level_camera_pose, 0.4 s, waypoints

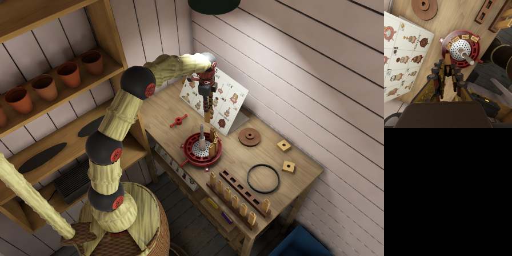R 16 1148 1010, 0 100 -1, -34 -1 -94, 13. Base. Camera 1442, -4 79 61, 100 5 0
R504787503500600499466499406013 B500500500

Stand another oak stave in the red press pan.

R503812503500600499466499406000
